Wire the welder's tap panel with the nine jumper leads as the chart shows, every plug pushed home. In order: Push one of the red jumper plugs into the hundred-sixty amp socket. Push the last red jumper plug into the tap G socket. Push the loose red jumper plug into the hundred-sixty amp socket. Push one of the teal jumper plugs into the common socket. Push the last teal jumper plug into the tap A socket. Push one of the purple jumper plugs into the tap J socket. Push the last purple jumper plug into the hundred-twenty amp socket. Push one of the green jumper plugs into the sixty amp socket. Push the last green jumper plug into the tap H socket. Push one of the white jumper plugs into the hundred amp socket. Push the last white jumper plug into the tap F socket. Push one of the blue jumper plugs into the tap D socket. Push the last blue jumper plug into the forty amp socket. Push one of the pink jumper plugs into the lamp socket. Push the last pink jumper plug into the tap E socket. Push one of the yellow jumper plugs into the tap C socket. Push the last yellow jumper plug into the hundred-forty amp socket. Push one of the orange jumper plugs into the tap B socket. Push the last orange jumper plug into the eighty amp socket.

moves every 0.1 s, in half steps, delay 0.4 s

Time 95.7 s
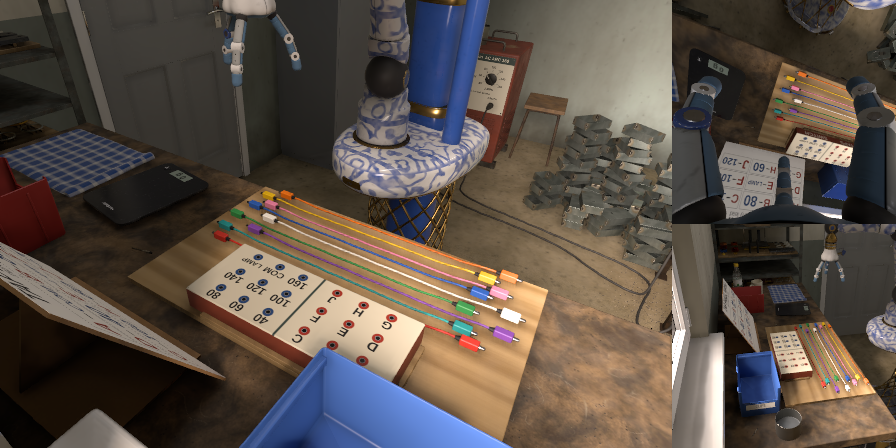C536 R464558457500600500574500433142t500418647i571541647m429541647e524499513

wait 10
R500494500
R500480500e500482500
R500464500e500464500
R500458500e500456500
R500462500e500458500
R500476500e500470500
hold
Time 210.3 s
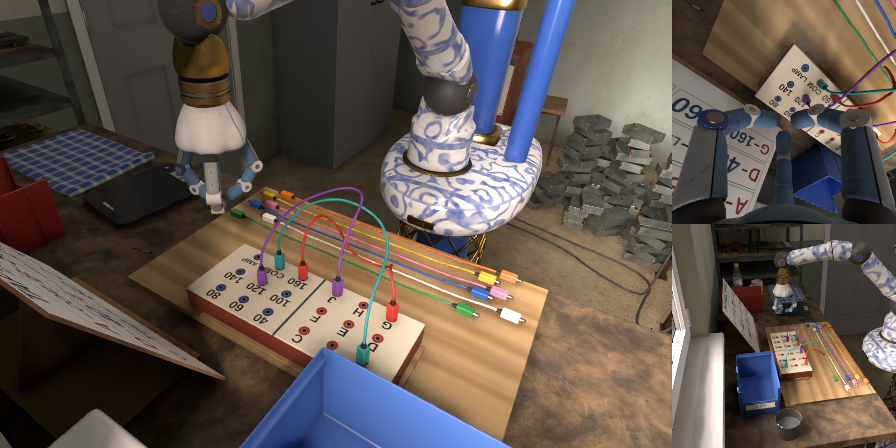C536 R462584378500600500593500463018t500483632i515508632m485508632e523511431

R500538608518510536500
R498550618520510540500
R500558620522512540500
R500562612522512538500
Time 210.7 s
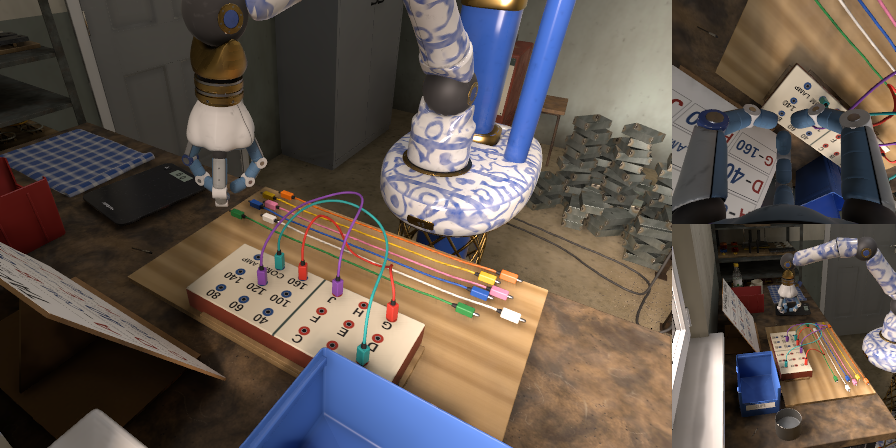C536 R461587390486599507590515460018t500483632i515508632m485508632e533502436

R498566590518508532500
R500568566514506524500
R500560538508504514500
R500546514504502506500e504530452
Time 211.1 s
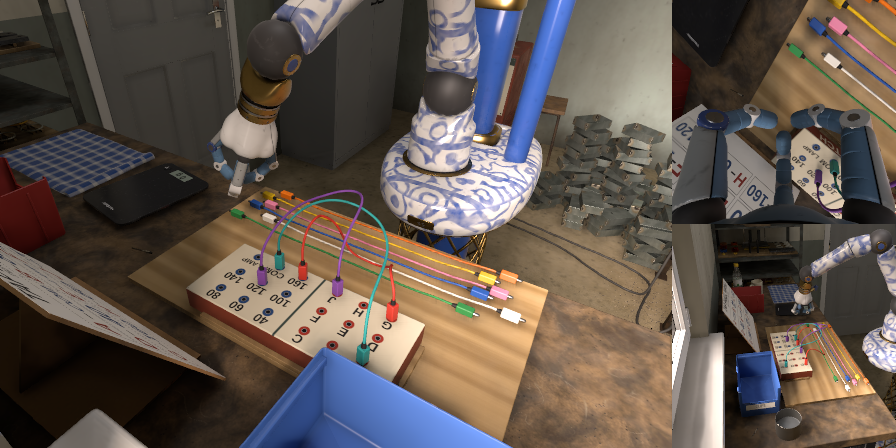C536 R460598416460589522578546457018t500483632i515508632m485508632e543497439

R498526504
R500512500
R500504500
hold
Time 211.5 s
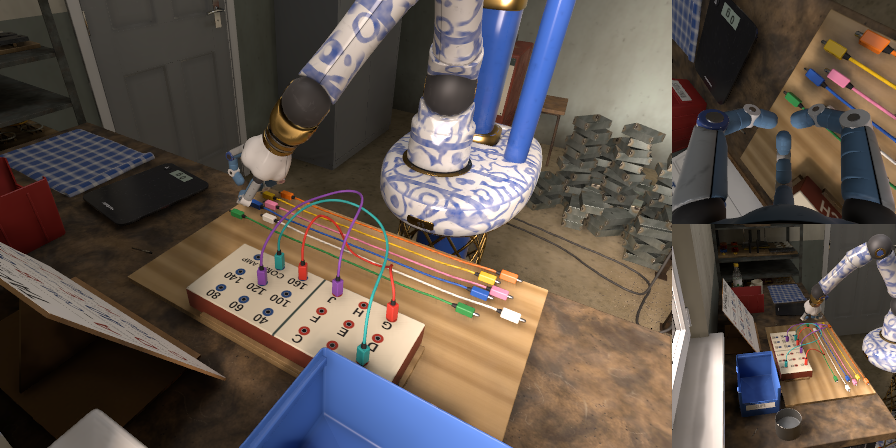C536 R459611428449580531569559458018t500483632i515508632m485508632e545503429

hold
R492524506500498500500
R486546512
R486546510
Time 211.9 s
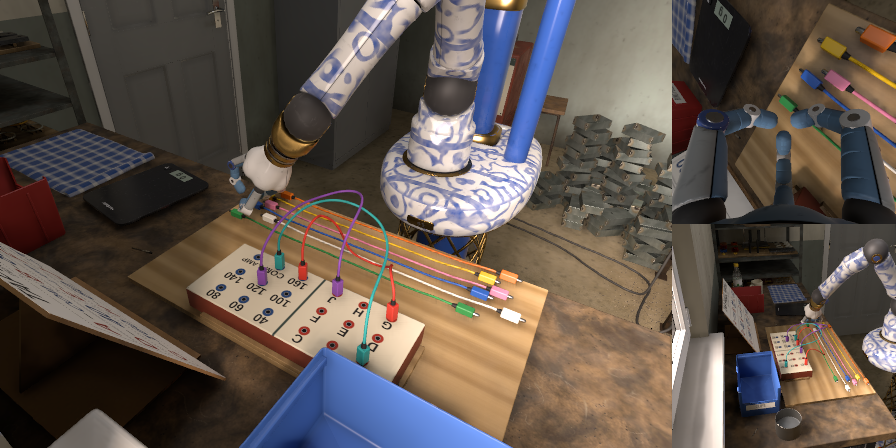C536 R459614429449580531569560459018t500483632i515508632m485508632e545504427

R490536506
R496526502500498502500
R498518500
R500512500
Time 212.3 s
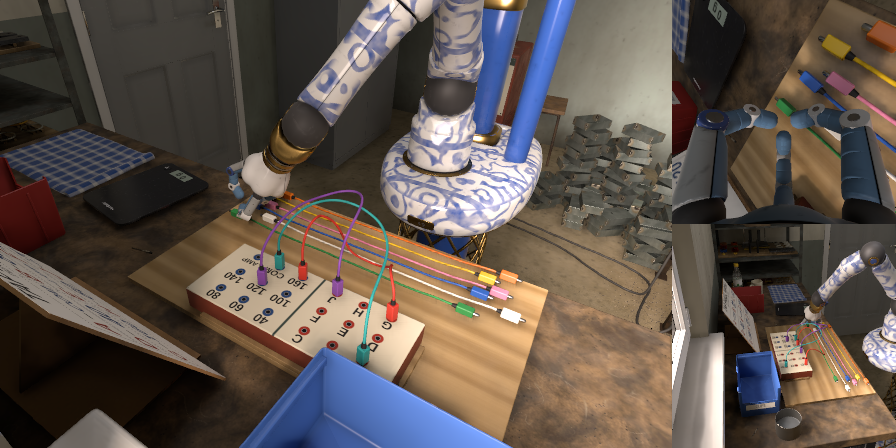C536 R457620430449580531569560459018t500483632i515508632m485508632e541509422

R500508500
Ri499501501
Rm501502501
hold
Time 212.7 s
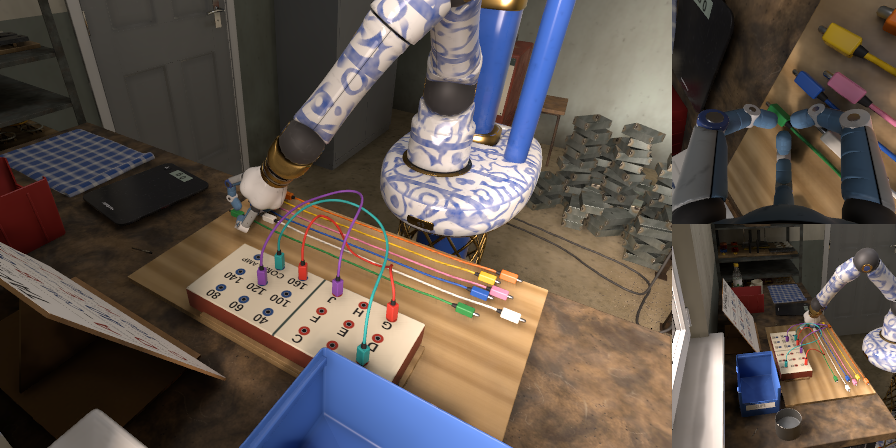C536 R456626431448580531569561460018t500483632i515508632m485508632e540513418

Ri499503502m501503502
Rt500503500i497501501m503502501
R498506502t500505500i495500500m505500500
Ri495499500m505499500
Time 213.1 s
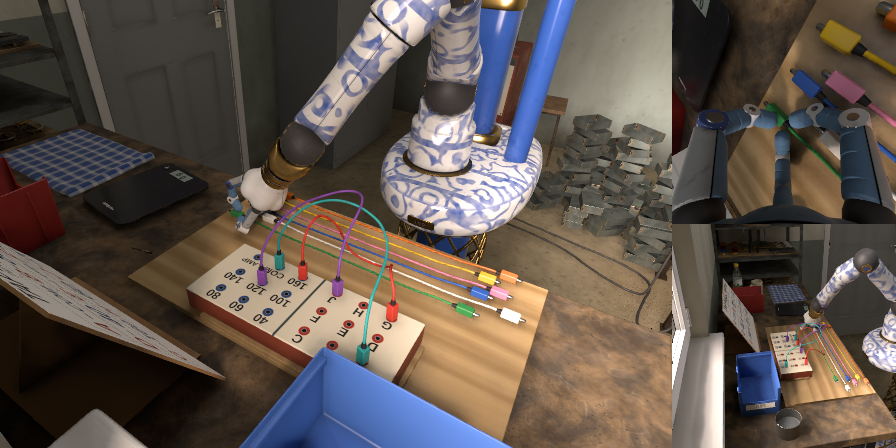C536 R456626430448580530569560460017t500483632i515506632m485506632e540513419

Rt500504501i494499500m506499500
Rt500499500i495499500m505499500
Ri495498500m505498500
Rt500499500i498500499m502500499
Rt500504498i495499496m505499496
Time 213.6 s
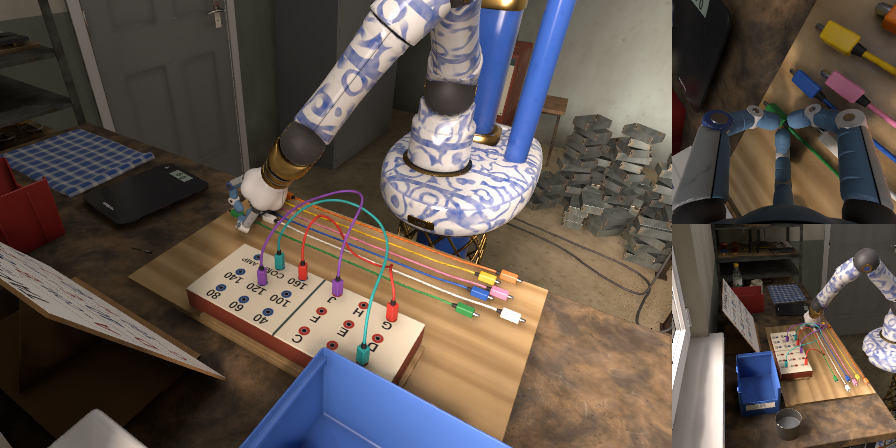C536 R456626431448580530569560460009t500487632i511505633m489505633e540513419

hold
hold
R498496502t500503499
R498484500
R500464498500500498500i495498497m505498497
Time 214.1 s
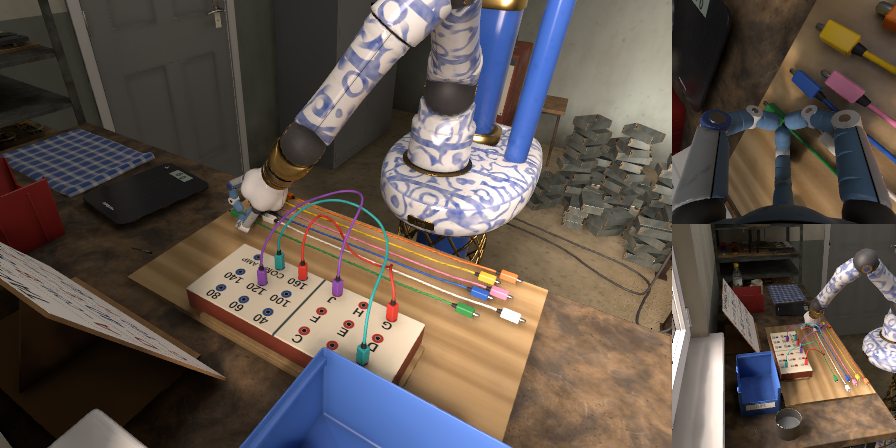C536 R456626431448580530569560460007t500487631i510504632m490504632e540513418

R504446492498500496500t500502500i494498497m506498497
R506428478496498492500t500502499i493497496m507497496
R508416462494496488500t500503498
R512406450492496484500t500503499i492497495m508497495
R514402440490496480500t500503499i491497494m509497494
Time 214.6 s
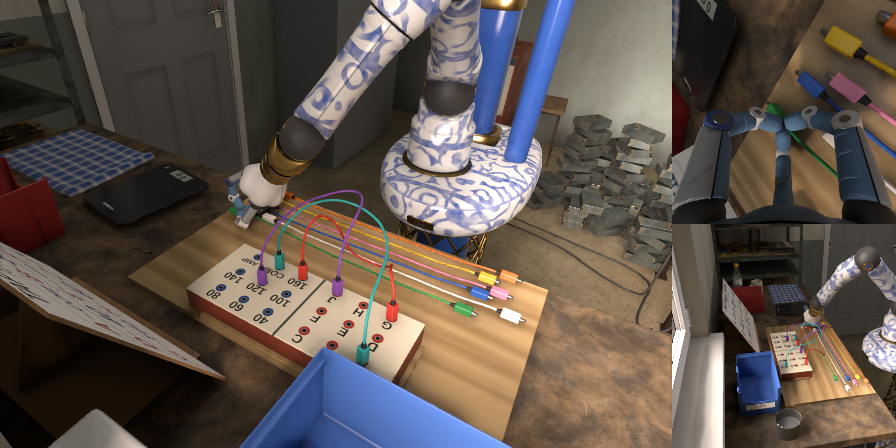C536 R456620430449580530569560460005t500489631i509504632m491504632e541507425

R516408428490494478500t500503499i490497494m510497494
R520418418490494478500t500504498i489496493m511496493
R524434406488494476500
R524452396488494476500
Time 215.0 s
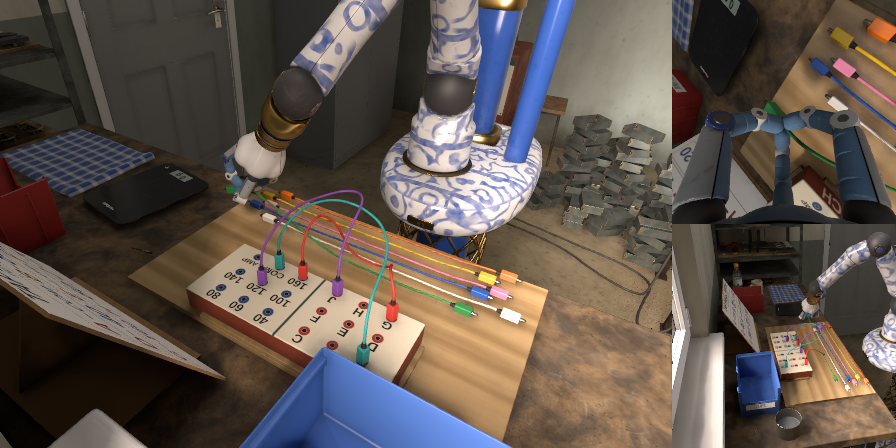C536 R459601421456586525576551459002t500492630i509503632m491503632e542497441

R526472388488494478500
R528488384490494478500
R528496384490494478500t500504498
R528506384488494478500
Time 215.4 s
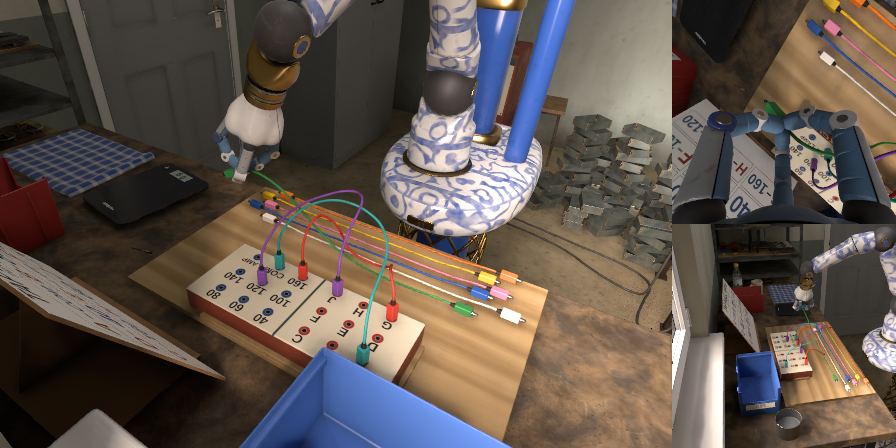C536 R464585402470594516585534459002t500492630i509503632m491503632e540497441

R526532396484494474500e460556446
R520560414482496468500
R508578448484496466500
R500580480486498470500
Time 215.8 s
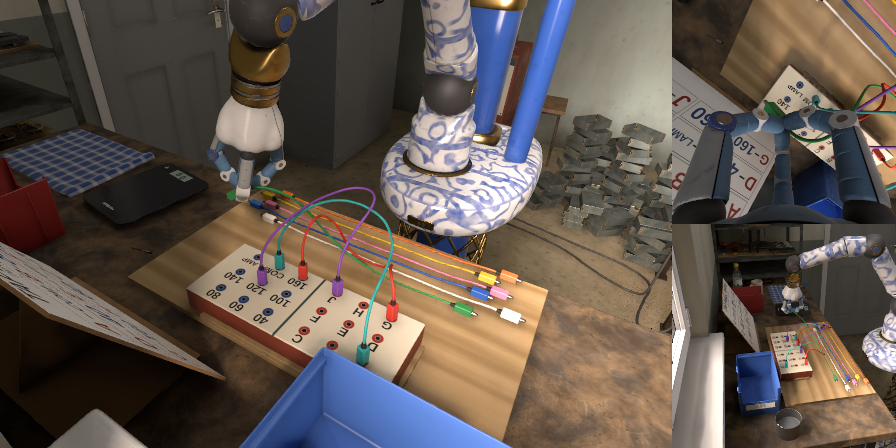C536 R471582377485598508590517461001t500492630i509503633m491503633e533506430

R498566496488500478500
R500548500492500484500
R500528502494500492500
R498512502496500496500
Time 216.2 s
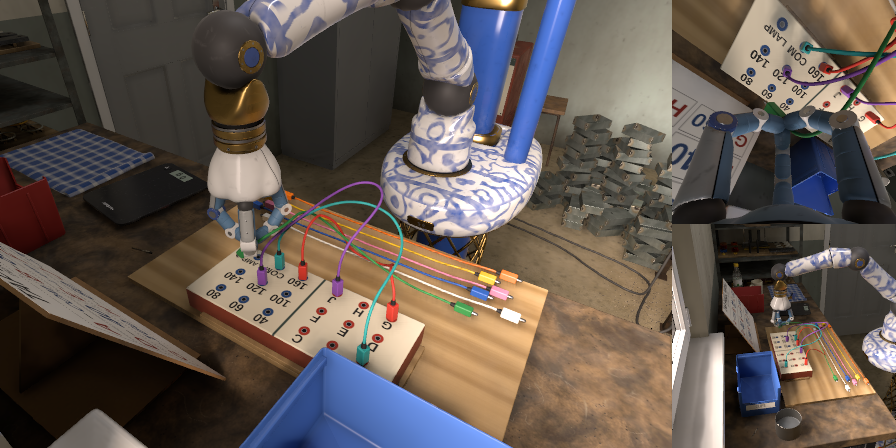C536 R475598362510599497592490463001t500492630i509503633m491503633e523518423

hold
hold
hold
R500500500
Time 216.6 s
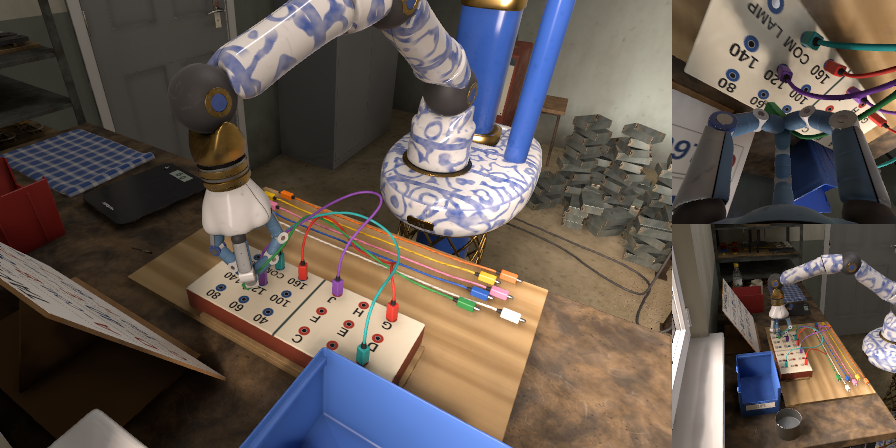C536 R475604362517598493591481464001t500492630i509503633m491503633e518521424

hold
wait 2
R502508504504500506500
R502516504508500512500
R502518500
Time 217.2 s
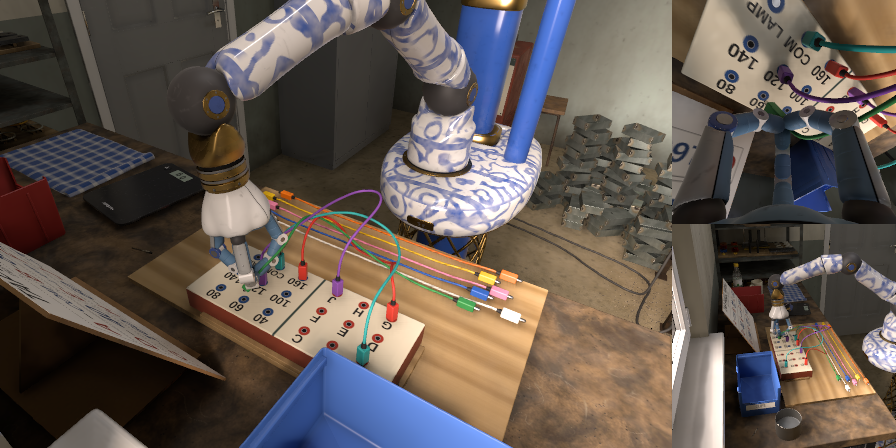C536 R475605362518598493591481464001t500492630i509503633m491503633e518521424

R500516494
R500514492500500502500
R500508492
R496502498500500504500
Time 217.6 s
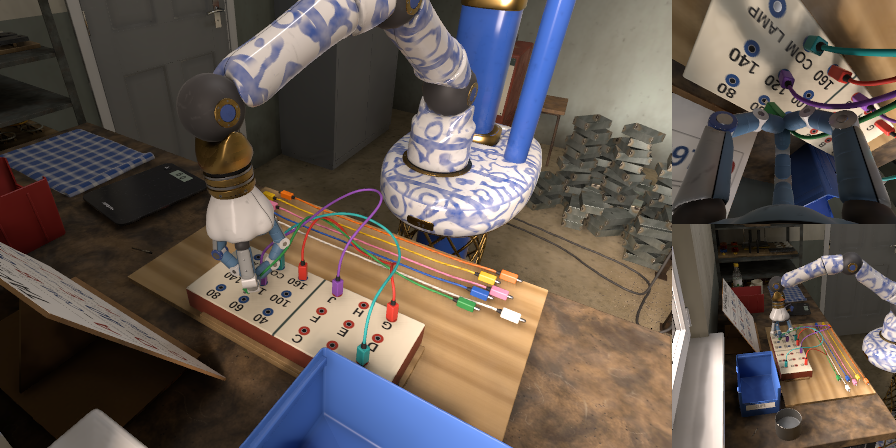C536 R476607362513599496592487463001t500492630i509503633m491503633e520521422

R490498502502500506500
R488496506502500508500
R484496506502500508500i488495492m512495492
R482498508504502508500
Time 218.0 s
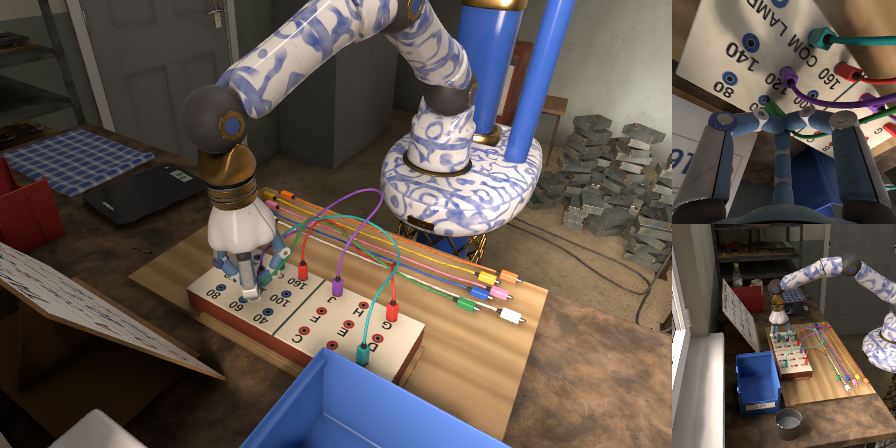C536 R475609361511599496592488463001t500493630i509503633m491503633e520522421

R482500510504502508500
R484502508504500508500
R486504506502500508500t500504497
R490508504502500506500
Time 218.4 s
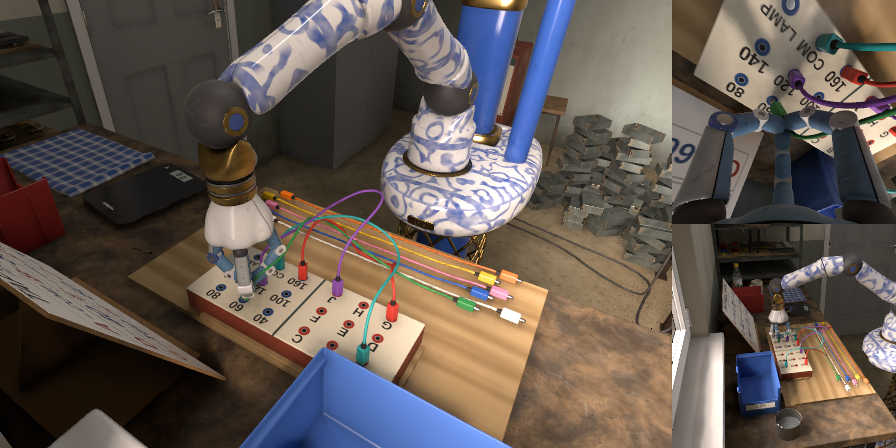C536 R472608362506600498593494463001t500493630i509503633m491503633e521521421

R494512504
R496516502
R498520502
R500524500
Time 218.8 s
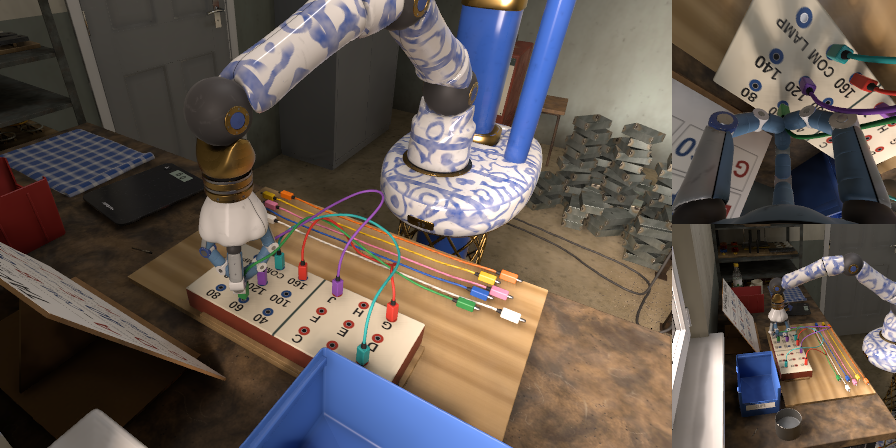C536 R470608363500600499593499463001t500493631i509503633m492503633e522521421

R500526500
R498520500
R498522502
hold
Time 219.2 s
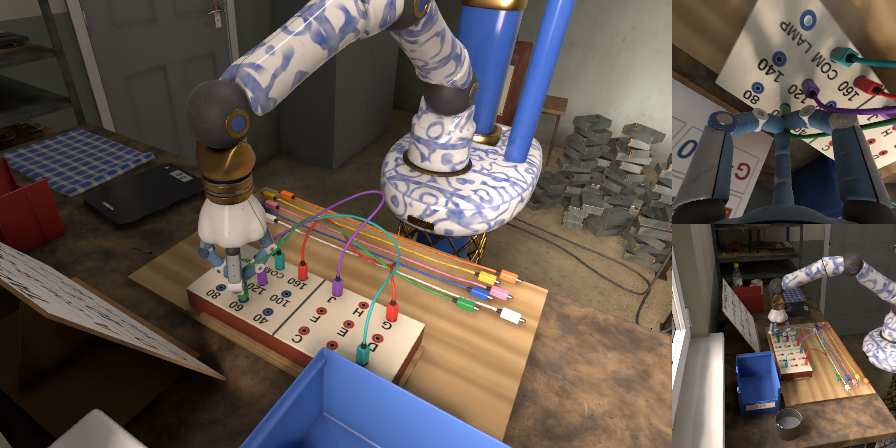C536 R469610364500600500593500463002t500492630i509502632m491503632e522521421

hold
R498510502
R498500502t500501499i492498495m508497495
R498498502t500496501i499502498m500502498
R498496502t500492502i505505500m495505500
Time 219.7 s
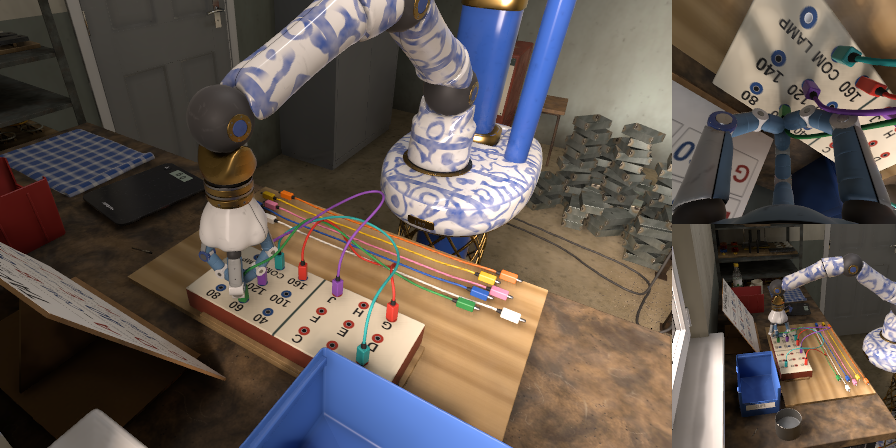C536 R469610363500600499593500463002t500492630i509503632m491503632e522521420

R500492502t500492502i506506500m494505500
R500486500i506505501m494505501
R500472500t500498501i504504501m497502501
R496456502i503503501
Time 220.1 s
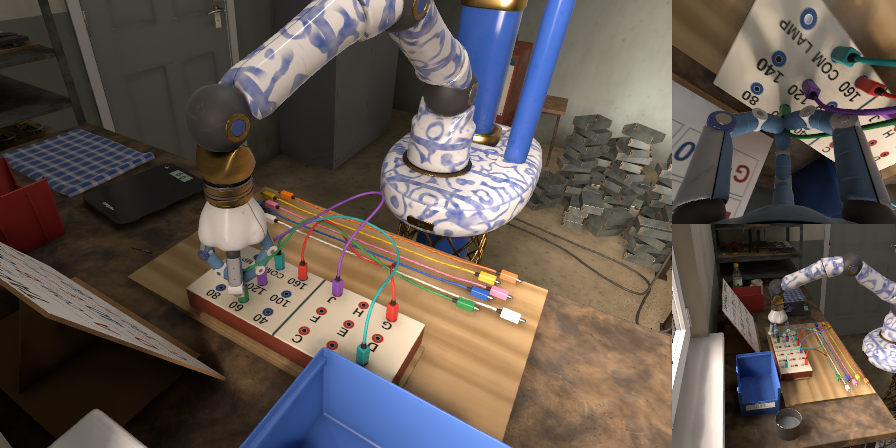C536 R469609364500600500593500463006t500489631i510504632m491505631e522521421

R480438510
R472424518500504498500
R508420520502516490500i499499500
R558424516502528482500i498498500e524468514
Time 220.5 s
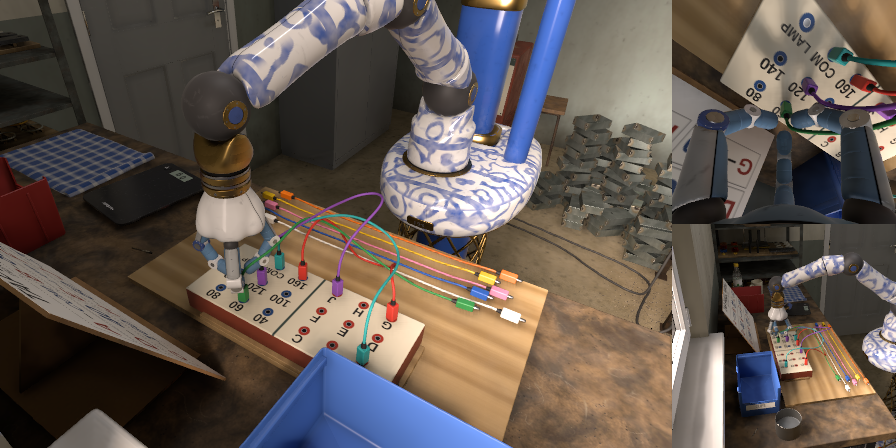C536 R468602364500600500593500463019t500484633i516510633m485509633e522520422

R594436512502534476500e540458516
R610450510504536474500e542454522
R616468508504538472500
R620482508504540472500
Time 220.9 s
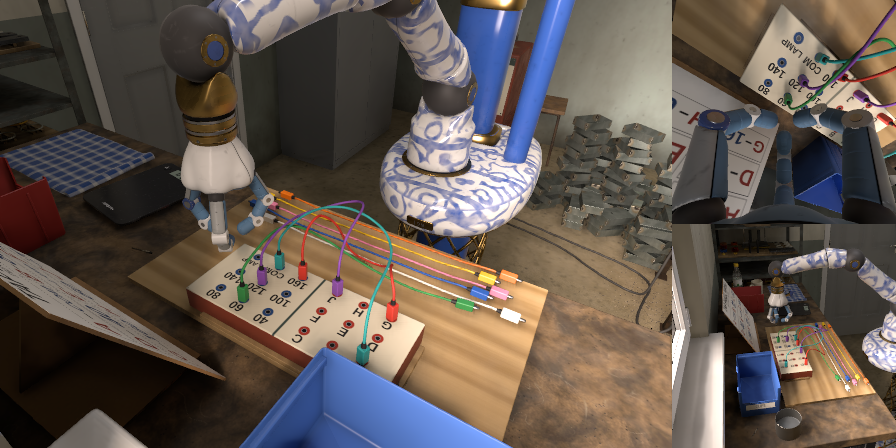C536 R471587367507600500588494452019t500484633i516509633m485509633e524515426

R622496510504540472500
R622508510504540470500
R620524510504540470500
R616540510504538472500
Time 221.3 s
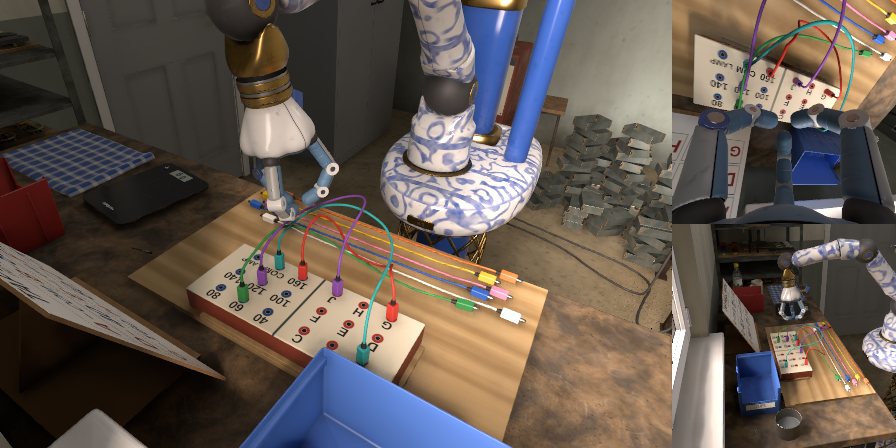C536 R496579370525597498568481429018t500484633i515508633m485509633e534504432

R610554510504536474500
R604566510502536476500
R598576508502534478500
R590582508502530480500
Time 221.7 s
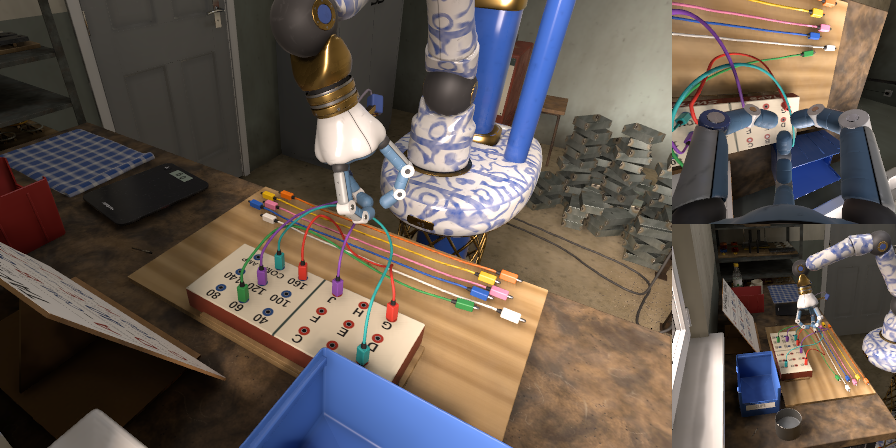C536 R523583372542590490540472413018t500484633i515508633m485509633e542497439

R570582508502524484500
R548576506502516488500
R526562504500510494500e492518470
R510546502500504498500
